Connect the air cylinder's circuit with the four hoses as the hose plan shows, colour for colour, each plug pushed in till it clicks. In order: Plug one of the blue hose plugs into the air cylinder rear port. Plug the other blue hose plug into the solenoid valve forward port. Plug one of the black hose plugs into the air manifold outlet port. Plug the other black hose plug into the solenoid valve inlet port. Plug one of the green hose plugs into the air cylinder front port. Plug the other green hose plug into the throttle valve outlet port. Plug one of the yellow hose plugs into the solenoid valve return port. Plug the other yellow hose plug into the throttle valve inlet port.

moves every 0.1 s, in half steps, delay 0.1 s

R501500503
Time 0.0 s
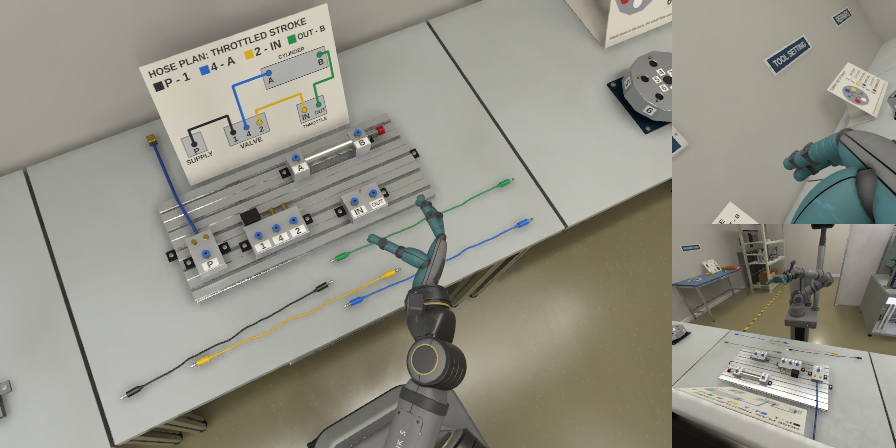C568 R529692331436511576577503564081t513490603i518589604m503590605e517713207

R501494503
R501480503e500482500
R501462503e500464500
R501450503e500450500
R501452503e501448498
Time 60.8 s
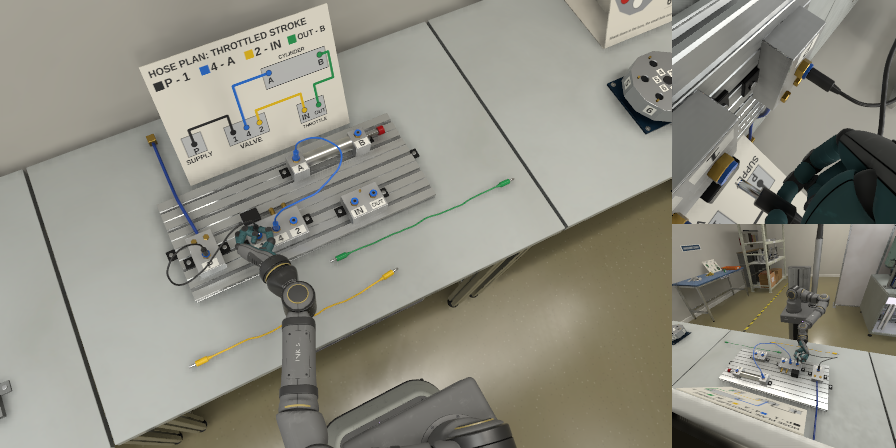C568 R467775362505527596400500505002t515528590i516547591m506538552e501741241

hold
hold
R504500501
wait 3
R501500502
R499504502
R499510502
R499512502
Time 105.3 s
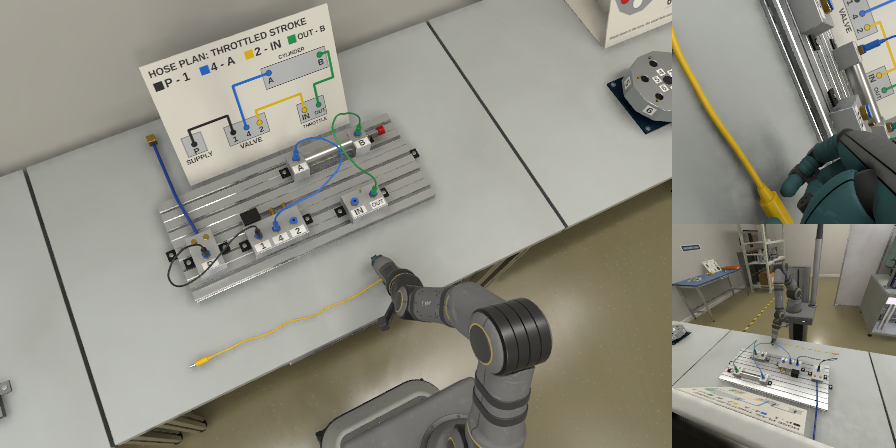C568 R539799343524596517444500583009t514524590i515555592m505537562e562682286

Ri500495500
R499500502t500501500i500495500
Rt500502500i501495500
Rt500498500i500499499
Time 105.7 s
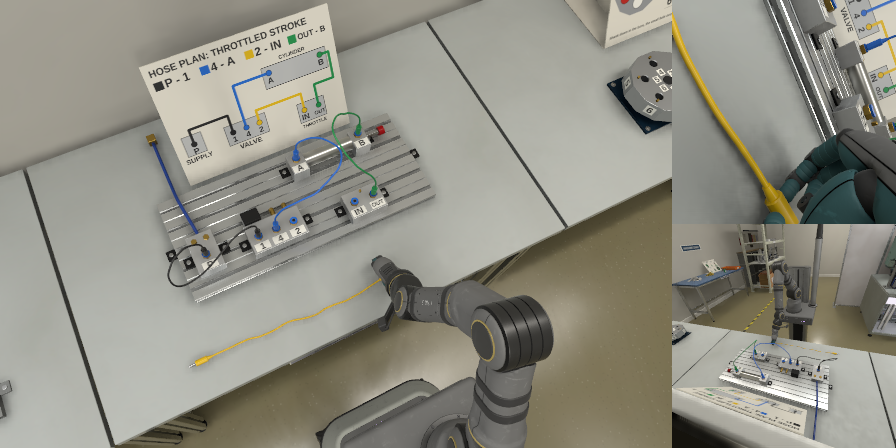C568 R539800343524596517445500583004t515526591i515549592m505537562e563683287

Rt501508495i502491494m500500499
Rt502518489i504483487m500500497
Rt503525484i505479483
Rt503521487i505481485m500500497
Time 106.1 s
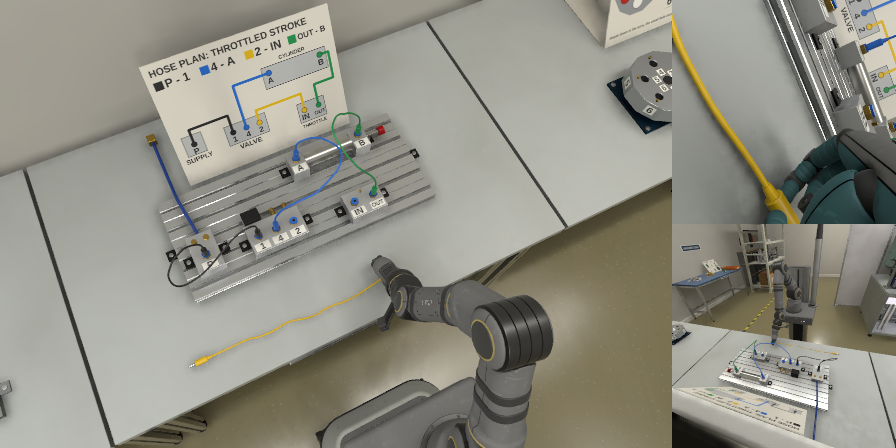C568 R539800343524596517444500583002t515528589i516548591m505537560e563683287

Rt503518491i504482489m500500497
Rt502513494i503485492
Rt501509496i502489494m500500497
hold
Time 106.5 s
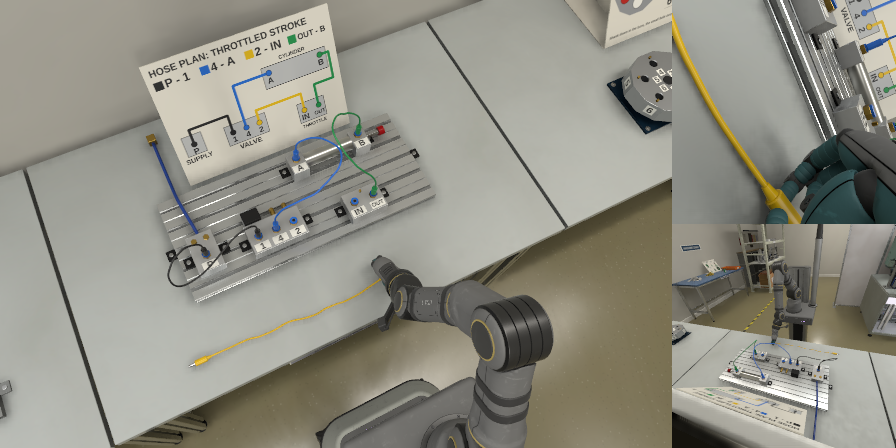C568 R539800343524596517444500583001t515529589i515548592m505537557e563683287

Rm500500498
Rt502510495m500500498
hold
hold
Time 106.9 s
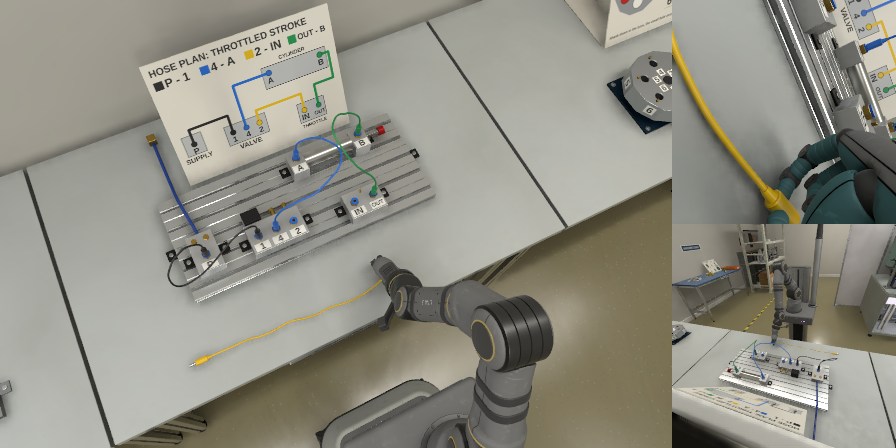C568 R539800343524596517444500583001t514529589i518547592m505537554e563683287

R497484503496502505500t503509497i500490494m500501499
R494470505494504513500t503508497i500491494e528486481
R489456509491508524500t503507498i500491495e552486478
R483456514488510534500i500492495e571494485
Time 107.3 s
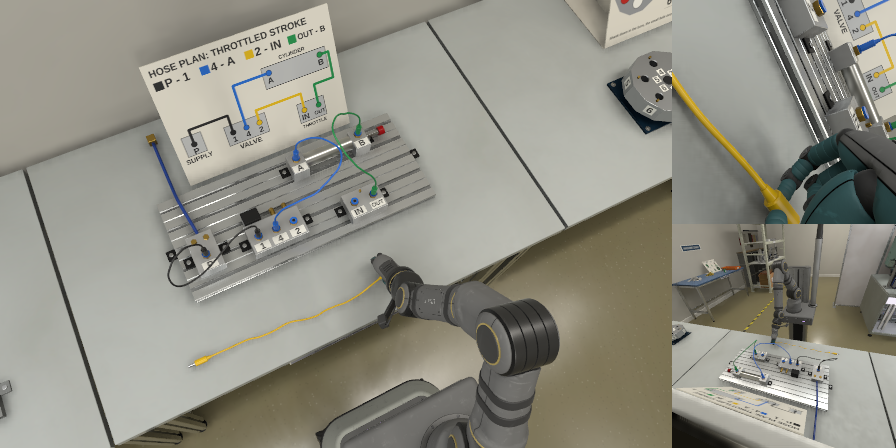C568 R538797343520597514446499584002t515528590i518547592m505538553e565682286

R475456520486512540500e578502491
R471458523483512543500t502509496i501491494e577512499
R463458527483512543500t501511495i502490494e574520505
R458460530483512543500t501512494i502488493e569528512
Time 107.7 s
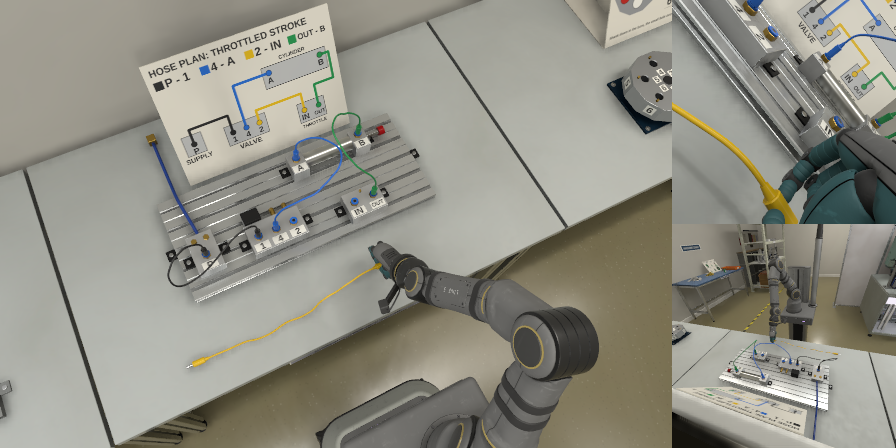C568 R533789346498600505453495588003t516527590i518547591m505538553e577682284

R451462532485512544500t501514493i499487492
R446464534485512544500t502515492i500486490
R442468535485512544500i503486491
R440470535485512544500t502514493
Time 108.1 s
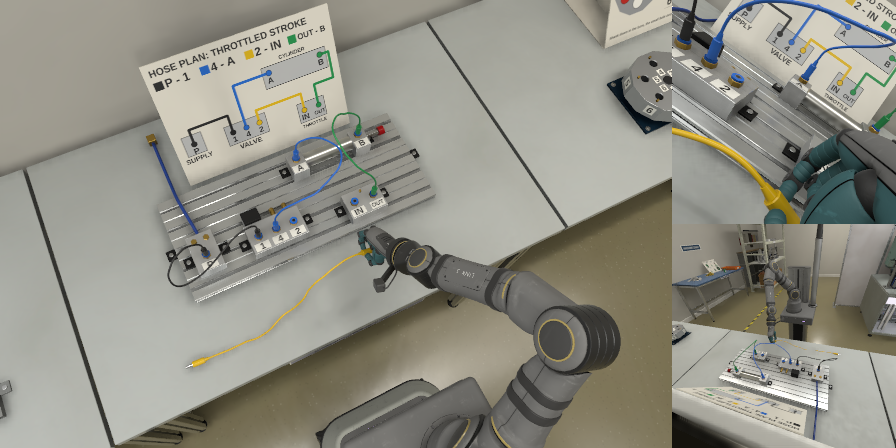C568 R524783351473596497461492592002t515528590i516547592m505538553e587686286

R439474537485512544500
R438476536485512544500
R436480536485512544500
R436482534485512544500
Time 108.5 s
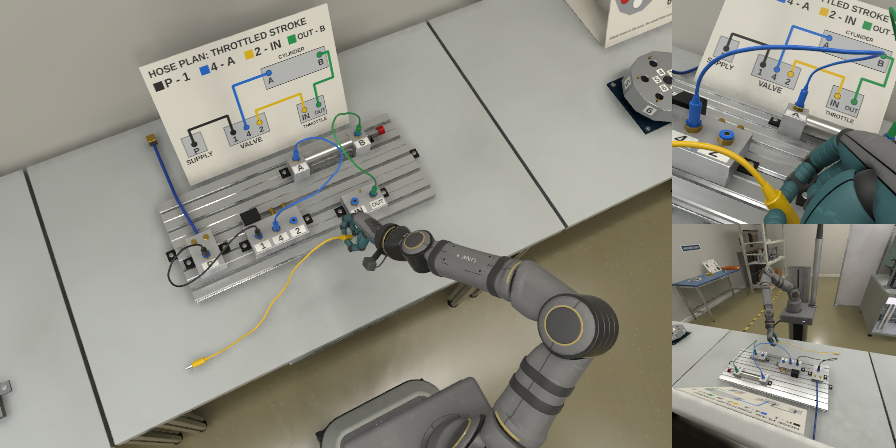C568 R512778357449585491470492595002t515528590i515547592m505538553e592695292

R436486534485512544500
R439490532483512543500
R441492531483514543500e524612538
R444496529486514542500e522622533
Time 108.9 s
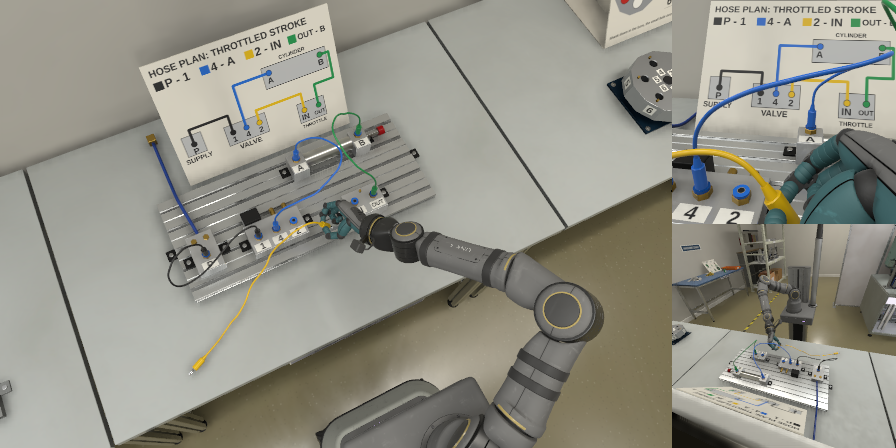C568 R500775363428568488479495598002t515528590i515547592m505538553e596708300

R447498526486514542500e517630526
R450502523486512542500
R455508518485512544500
R461512514486512542500
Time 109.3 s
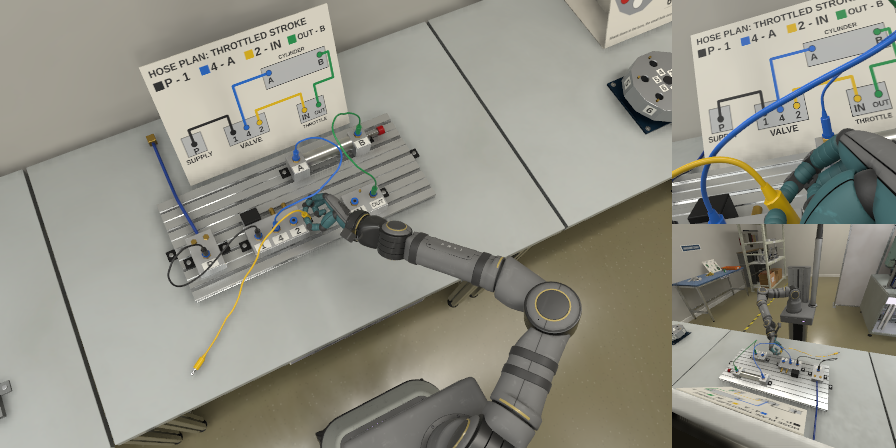C568 R490774367412547489487500599002t515528590i515547592m505538553e599729305

R468514510488510536500
R474514505490508526500
R482510503t502512494i503488492
R491506502t502507497i502492495m500500499
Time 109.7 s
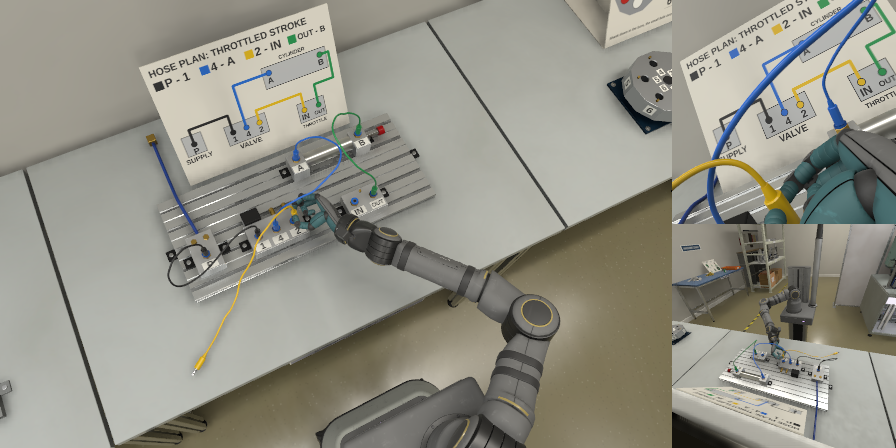C568 R484776369404528491492505600002t515528590i515547592m505538553e597750304

R498502501499502502500t501505498i501494496
hold
hold
Ri501494497
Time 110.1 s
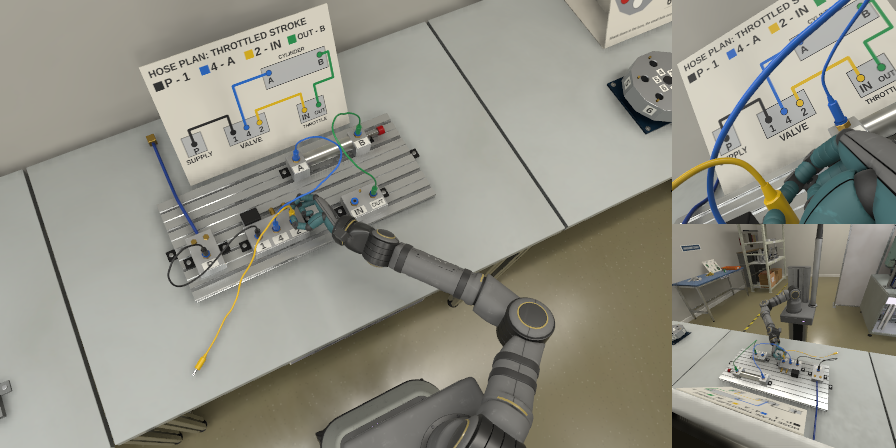C568 R484776369404527492493505600003t516527590i515547591m505538552e596754304

hold
R502500501503500503500
R504504501507498510500
R505506504511498513500
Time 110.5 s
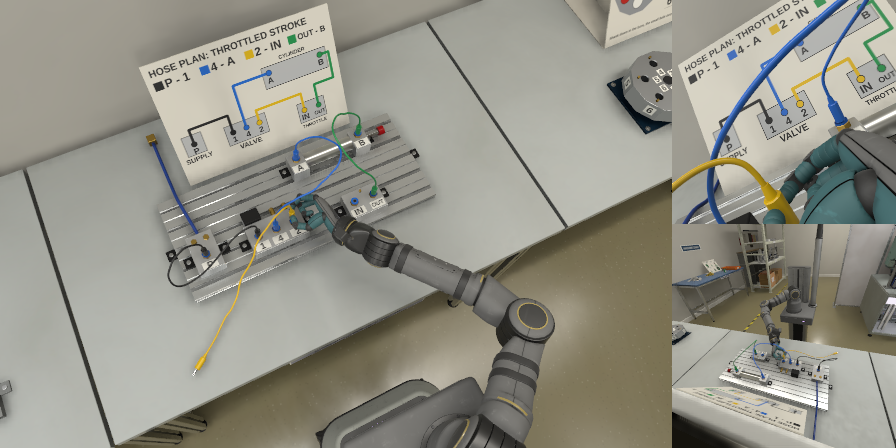C568 R484776369404526492493504600003t516527590i515548592m505538552e596754304

R505504504507498510500
hold
hold
hold
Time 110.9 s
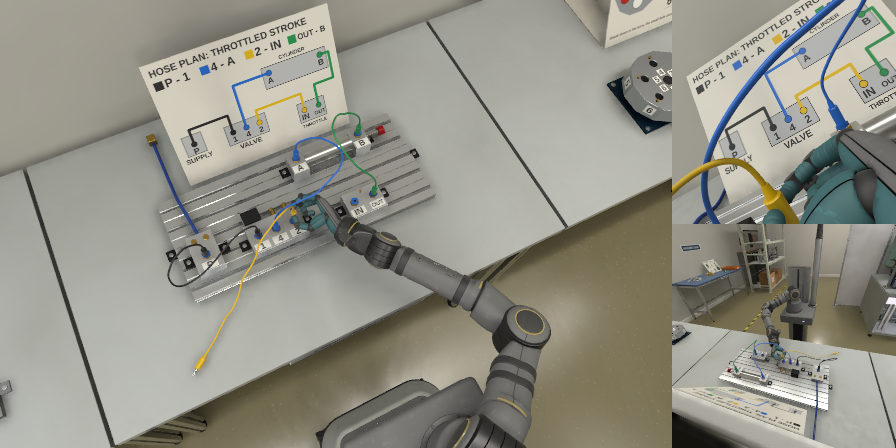C568 R484777369402521492492500600003t516527590i515548592m505538552e596760302

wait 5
R498500499
hold
R498502501
R498504501
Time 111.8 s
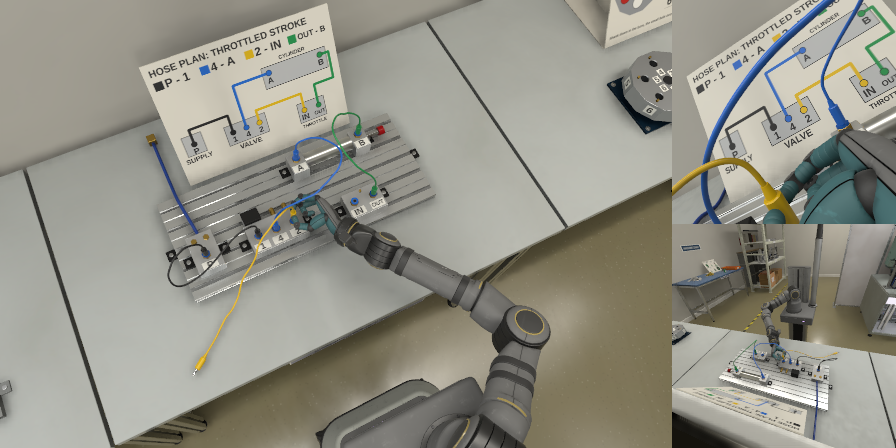C568 R484777369402520492492500600003t516527590i515548592m505538552e596760302

R499508502
R500510500
R500510500
R500506500
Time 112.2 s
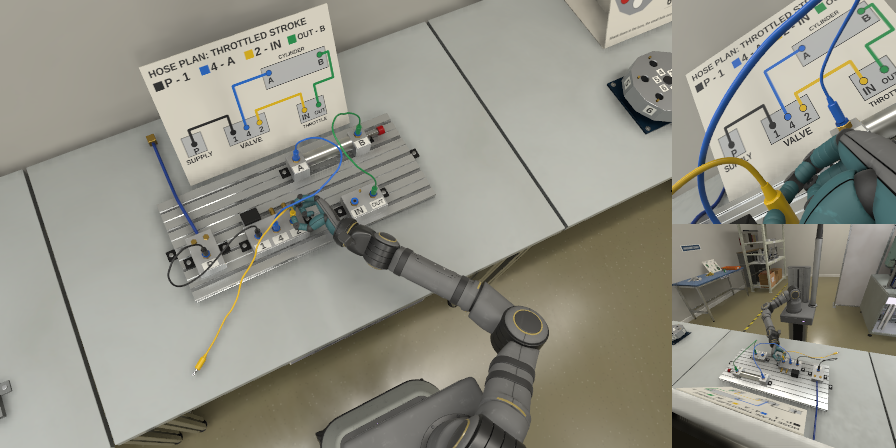C568 R484778369402520492492500600003t516527590i515548592m505538552e595761302

hold
Rt500507498i502492496
Rt500509497i502491495m500500501
Rt500510496i502490494
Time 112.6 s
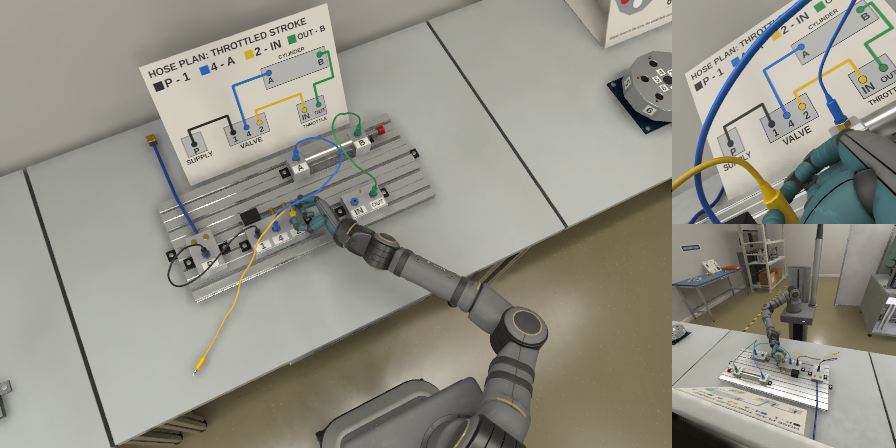C568 R484779369402520492492500600003t516527590i516548592m505538552e595761301

Rt501512494i502488492
Rt501513494
R500504500t502520489i504482486
R501512498t503523485i506479482
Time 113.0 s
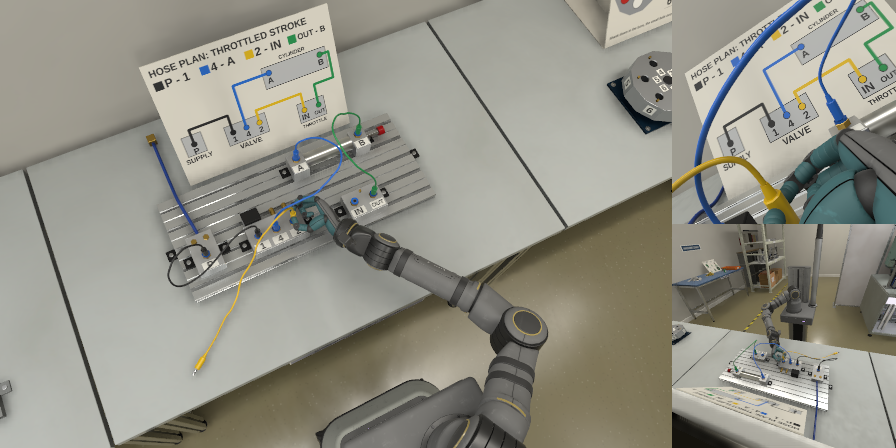C568 R484779369402521492492500600002t516528590i515547591m505538553e595761301

R503518497t503524484i506477481
R502522494
R502522494t502523485
R502524494
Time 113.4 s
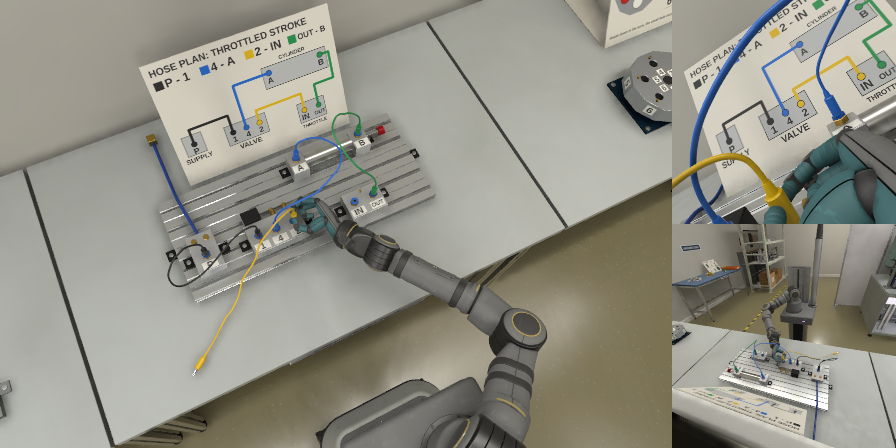C568 R484780369402520492492500600001t516529589i515548592m505538553e595763301

R502528494
R502532494
R502530494
hold
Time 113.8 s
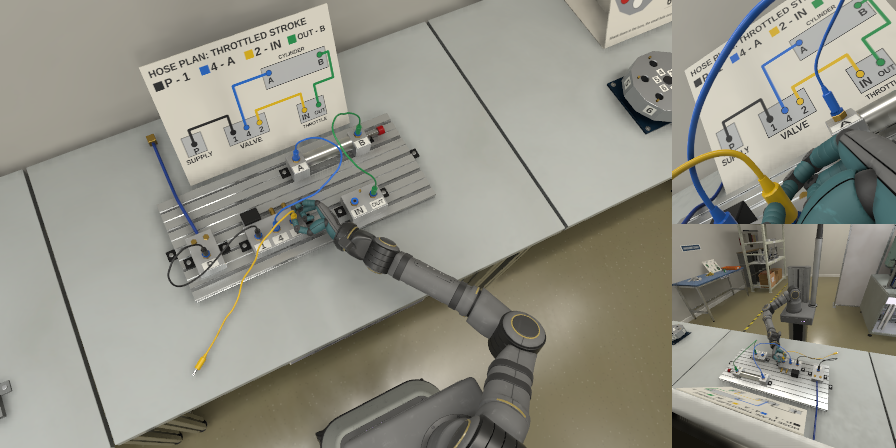C568 R484782368402520492492499600000t519531589i516549592m505538553e595764300

hold
R502514494
hold
hold
hold
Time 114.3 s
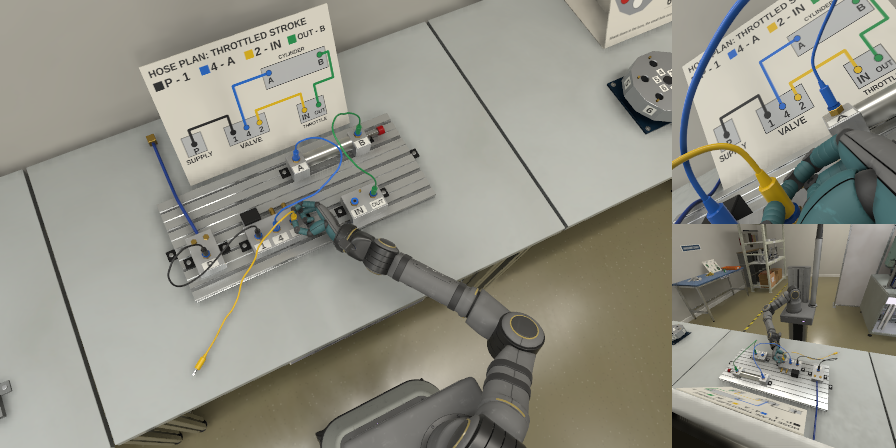C568 R484783368402520492492499600000t519531589i515549593m505538553e595765300

R501508498500500500500
R500502500t500517489i505479485
Rt500506497i502492496
R500502500t500499500i500500501
Rt500499500i500501500
Rt500498500i500501500
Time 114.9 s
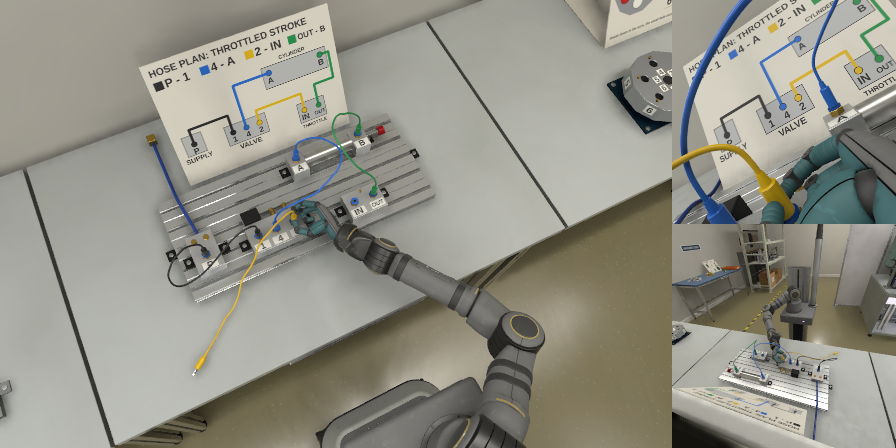C568 R484783368402520492492499600001t519530589i516550593m505538553e595765300

Rt500498500i500501499
Rt499494501i499505498m500500501
Rt497491501i499508498m500499504
Rt496494501i498507498m500498506
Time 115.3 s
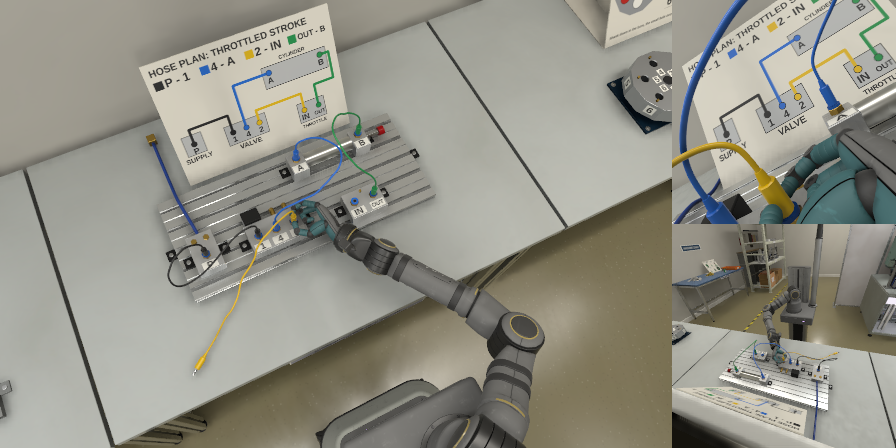C568 R484784368402520492492499600006t519527590i516553593m505538553e595765300

Ri499503499m500499506
R502500501i499499500m500500505
R510500501
R518498501t499500500i500499500m500500502
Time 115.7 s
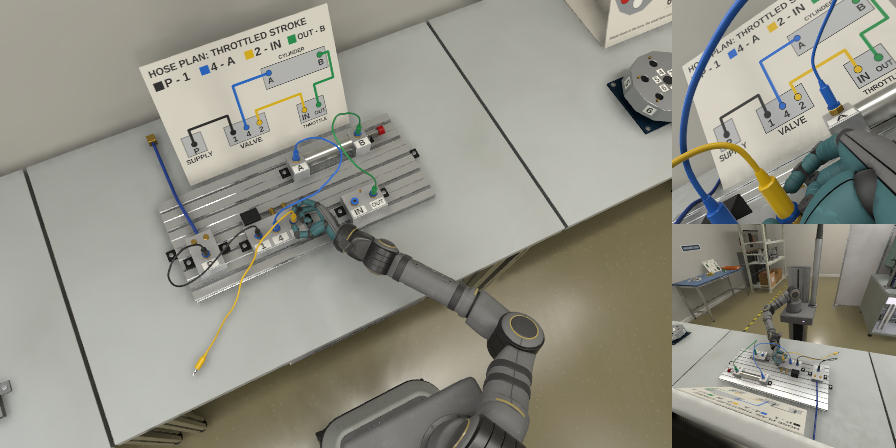C568 R484784368402520492492499600014t515521591i514559591m505536560e595765300

R530496504
R539496501m500500501
R558490486
R575482470
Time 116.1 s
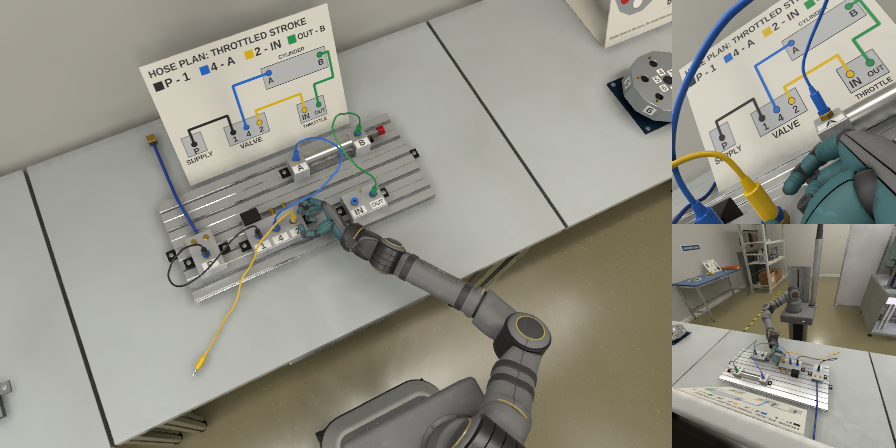C568 R489783369402520492492499600013t514521591i514558591m505536562e598763299

R579470458501498498500
R567464455504494495500
R538470455508486488500
R506482456512478479500
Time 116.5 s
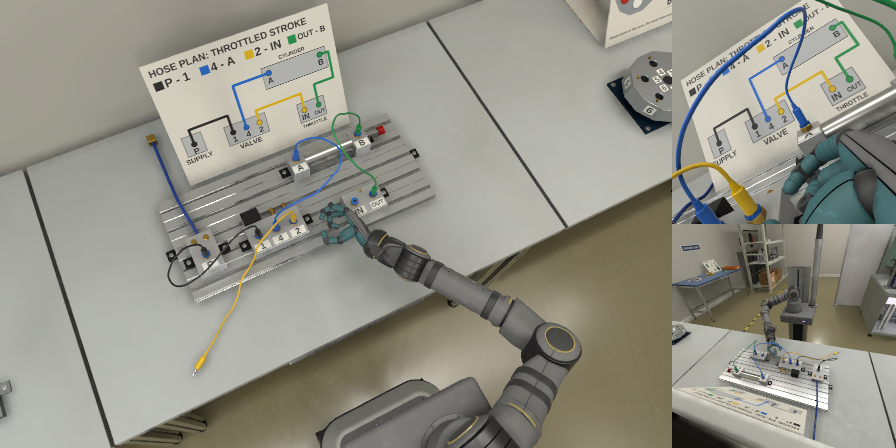C568 R501779363403521492491498600013t514521591i514558591m505537562e610757292

R478490452516472473500
R460496445519472472500
R444500436519472472500
R433504429518472472500
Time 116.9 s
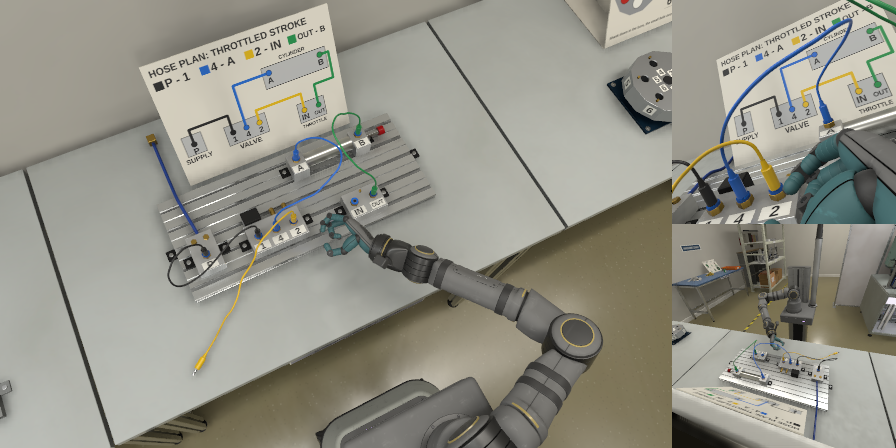C568 R500777354409536481477492597013t514521591i514558591m505537562e612743295

R424506424518472472500
R416508417519472470500
R410510414519472470500e440466541
R405514410519472470500
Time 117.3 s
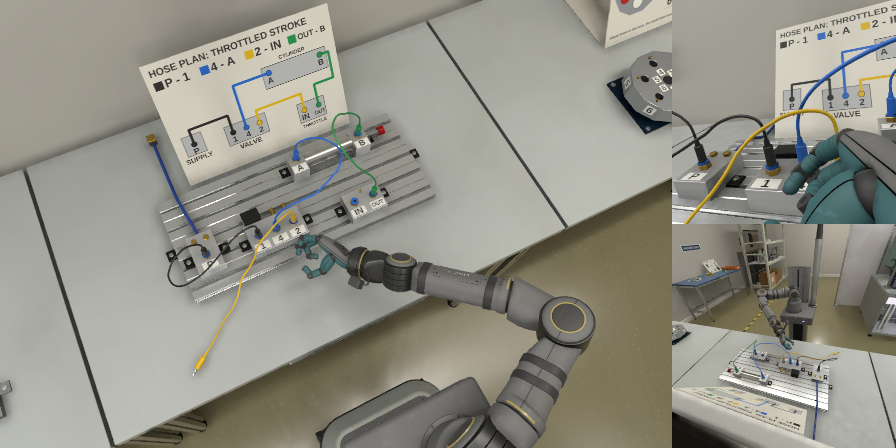C568 R488778340420553472459487590013t514521591i514558591m505537562e605735301

R403516410517472471500
R401516409518472472500
R401518411518472472500e388454536
R402520413518472472500e374440526
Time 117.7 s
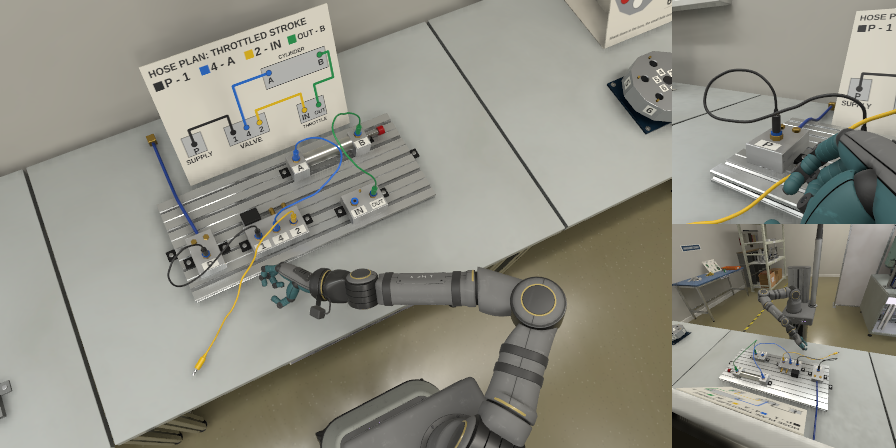C568 R472782324436569466442486580013t514521591i514558591m505537562e591730309

R405522418518472472500e363434512
R410524422518472472500e359434497
R419524429518472472500e361430478
R427526435519472470500e361430462
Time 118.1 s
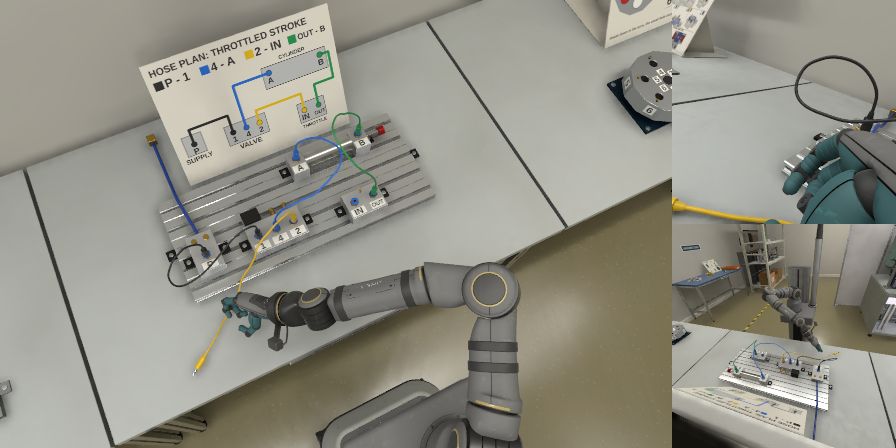C568 R455787310455583465427489568013t514521591i514558591m505537562e568720312

R436526446519472470500e368434445
R446524455518474472500e380446438
R461522470516480480500e412470452
R475520480513484485500e444494471
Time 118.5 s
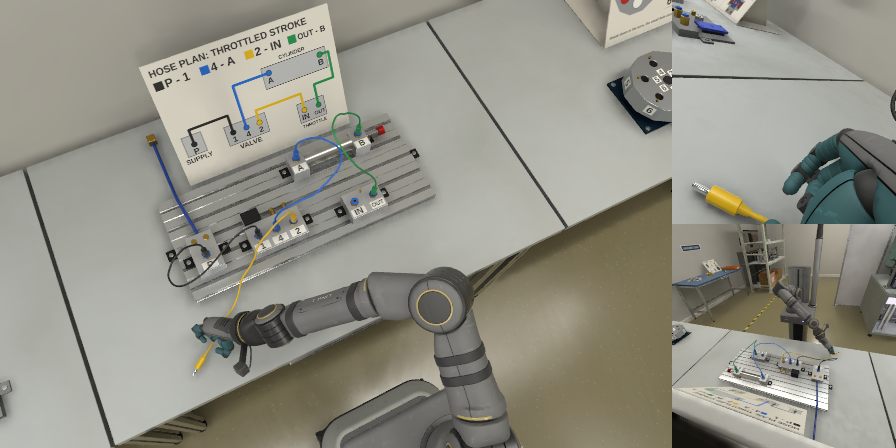C568 R444792300477592469415497553013t514521591i514558591m505537562e545709304

R488516492e472504488
R497508497
hold
hold
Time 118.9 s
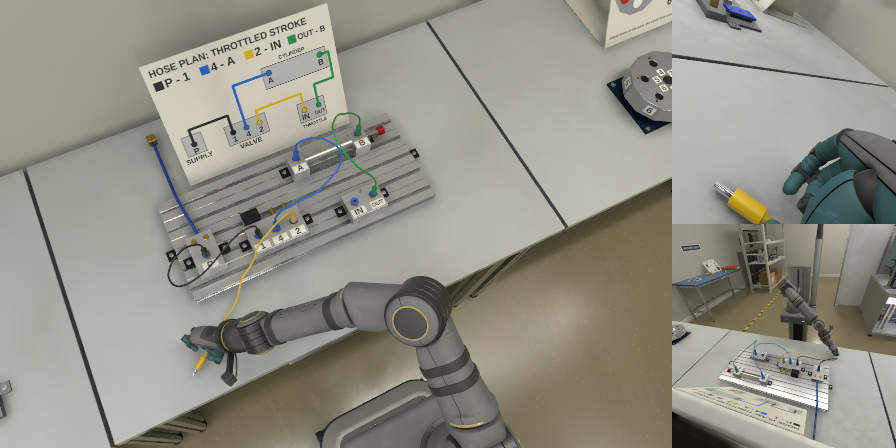C568 R441795297485595473412500547013t514521591i514558591m505537562e538708300

hold
hold
R497504495498504499500
R493508488498506499500
R490518483
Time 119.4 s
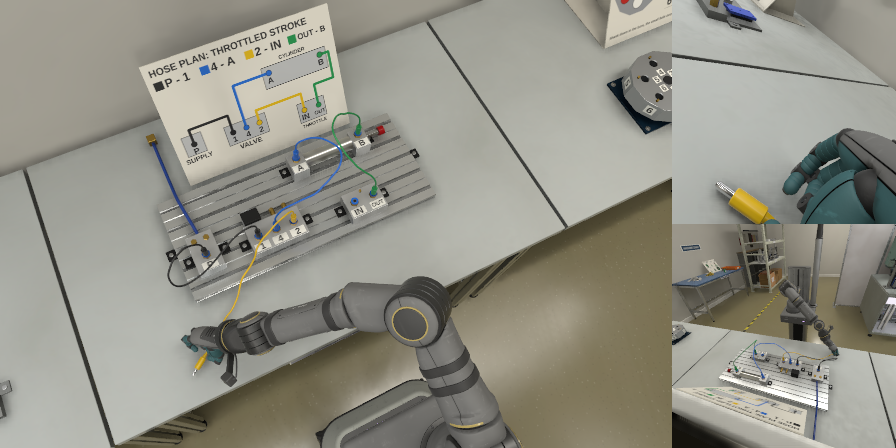C568 R441796297485595473412500547013t514521591i514558591m505537562e537708300

R492522483t500503500i500498500
R495520488t500505500i500495500
R499514496
Ri501495500
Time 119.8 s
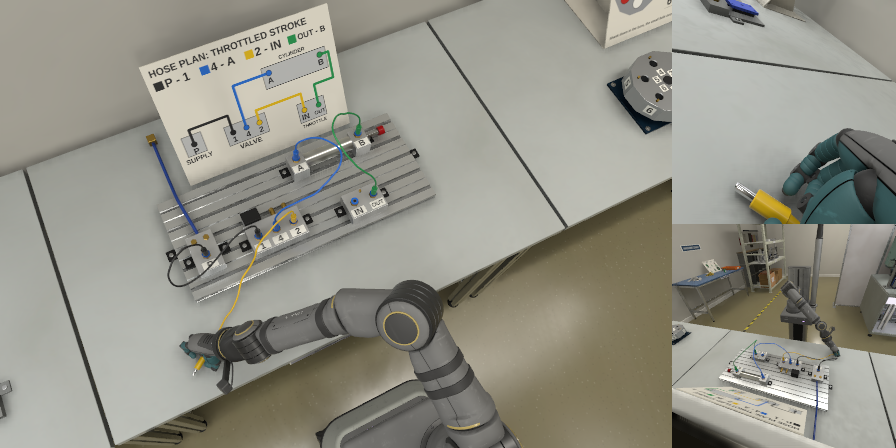C568 R439799294485595473413501549011t514523591i514556591m505537562e534709299

Ri501495500
Rt500501500i500495500
Rt500502500i500495500
Rt500499500i499500500
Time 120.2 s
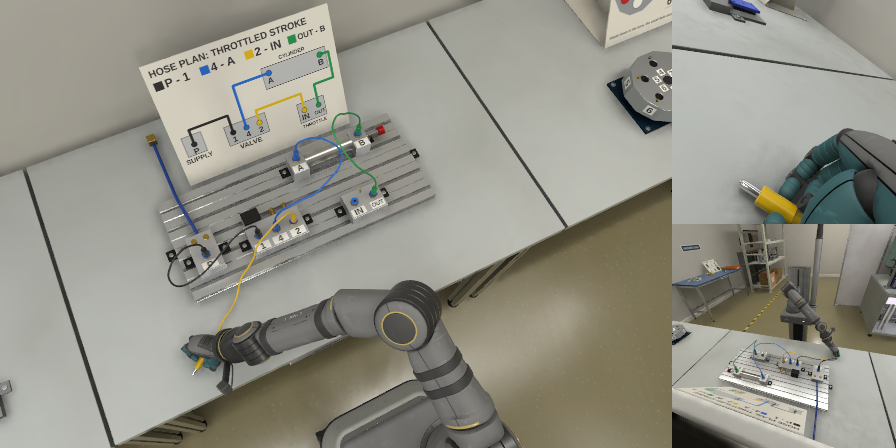C568 R439800294485595473413500549005t514526591i515550592m505537562e534710299

Rt501508495i502492495m500500499
Rt503518489i504484488m500500497
Rt504524484i505479483
Rt504522486m500500497
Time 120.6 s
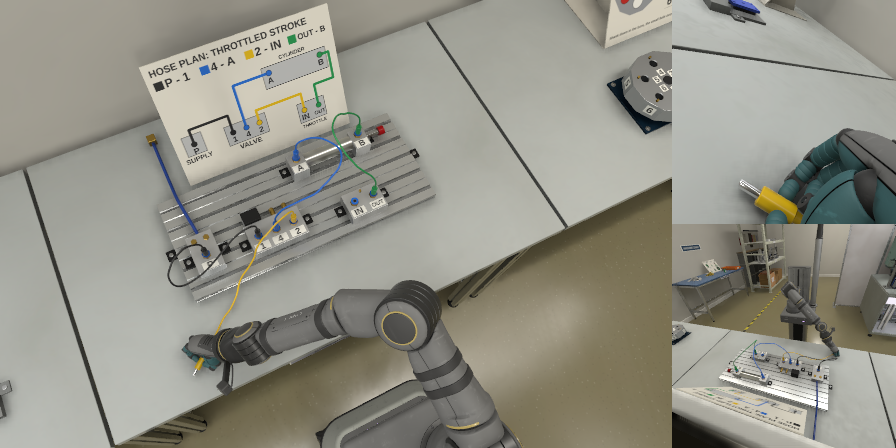C568 R439800294485595473413500549002t514528589i516548590m505537561e534710299

Rt504523486i505479485m500500497
hold
R503494503502500501500t503520487i505480486m500500497
R510476509507500498500t502518488i504482487
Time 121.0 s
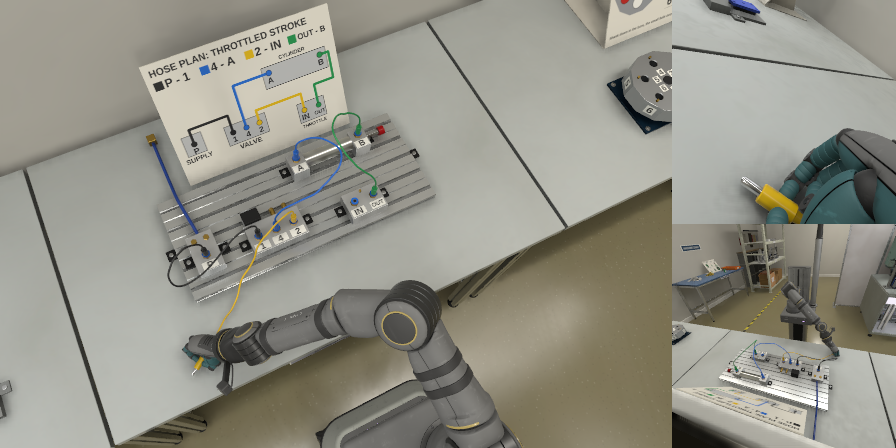C568 R439800294485595473413500549000t515529589i516548591m506537557e534710299

R519460520513500491500t502517490i504483489m500500498
R536448535523502486500t502516491i503484490m500500498
R551446552531502480500t502515492i503485491m500500498
R565446569536502477500t502514492m500501498
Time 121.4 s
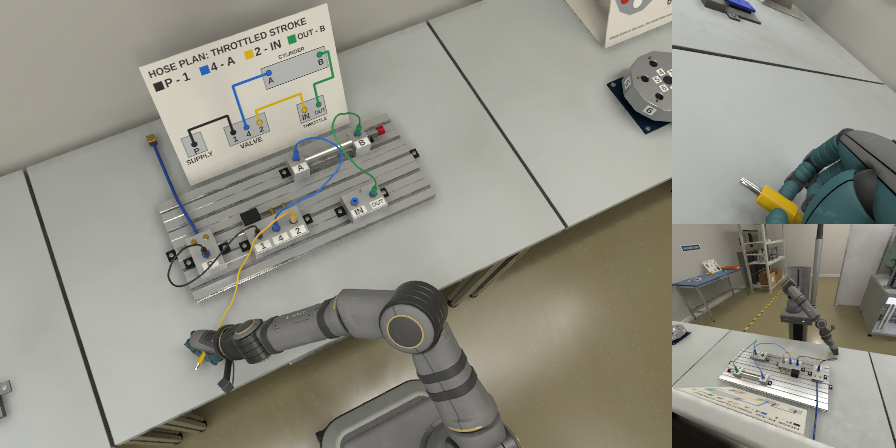C568 R442795297489597480413500549001t514529590i516548591m506537555e536704297

R577450580536502477500
R583456587538502476500i503486491
R587460590538502476500t502513493
R586466591538502476500e535462479
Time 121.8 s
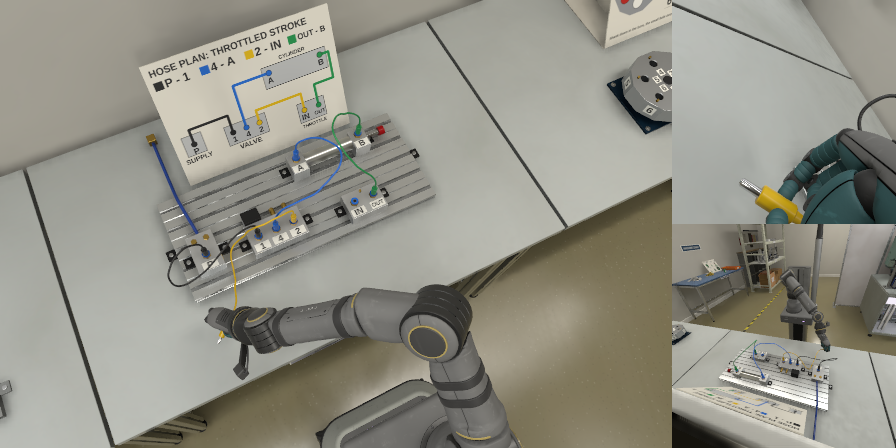C568 R455786311502600501414501551001t514529590i516548591m506538553e542694292

R588468592538502476500e533468480
R588472592538502476500
R588474592538502476500
R587478594536502477500
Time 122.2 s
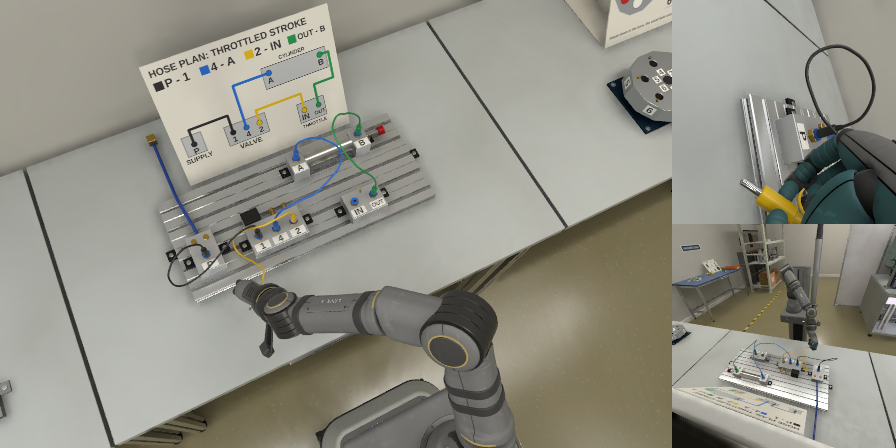C568 R470780327516596524414501552002t514529590i515548591m506538553e548687288

R587480594536502477500
R587482594538502478500
R587484594538502476500
R587486594538502476500
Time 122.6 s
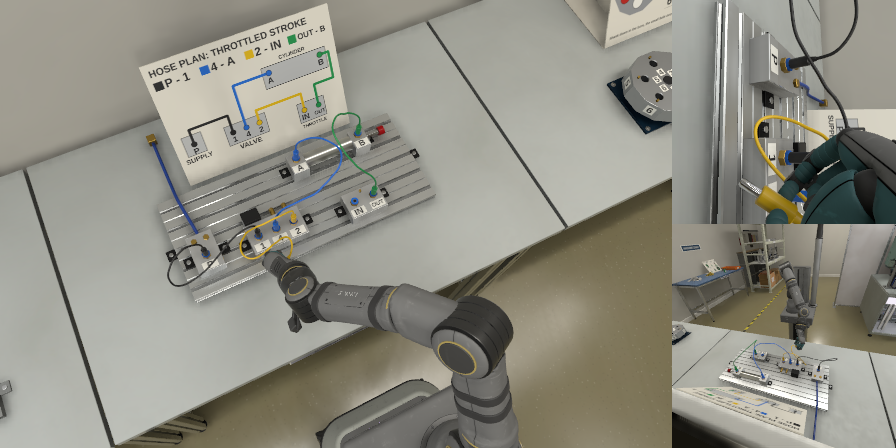C568 R486776344529585544415501553002t514529590i515548591m506538553e551685286

R589488595538502478500
R589490595538502478500
R587492594538502478500
R585496593538502478500
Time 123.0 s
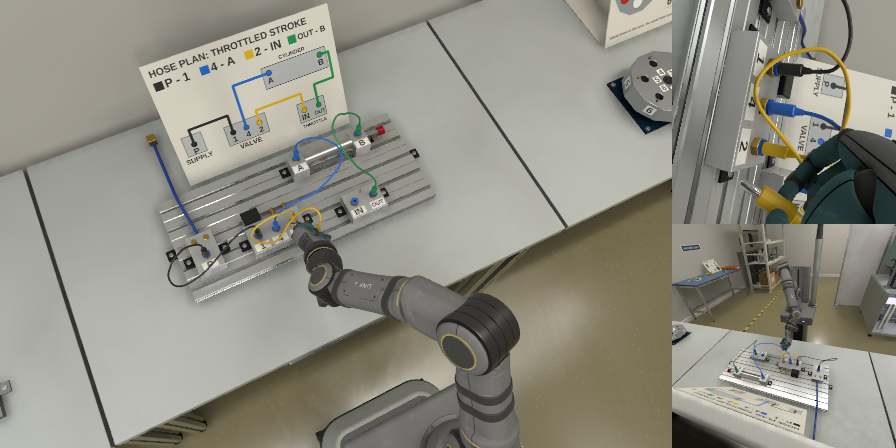C568 R502774361540568561416501554002t514529590i515548591m506538553e553685288

R581502588538502476500
R568508576538502476500
R554510559537502480500
R538512542530502484500
